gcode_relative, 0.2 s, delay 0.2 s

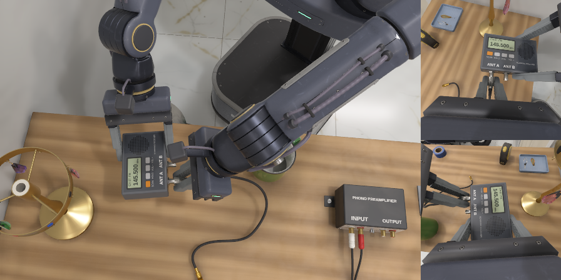R 693 34 121, 43 41 -80, 70 -71 2, 80. L 692 122 119, 39 -36 -84, -71 -71 -3, 13. Camera 803 275 815, -28 -22 -94, -64 77 1

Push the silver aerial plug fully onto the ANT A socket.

T1 G91 G1 X0.0 Y0.0 Z0.0 A0.0 B0.0 C0.0 S69.9
T2 G91 G1 X0.7 Y0.3 Z-0.2 A-4.9 B4.8 C-0.6 S0.3
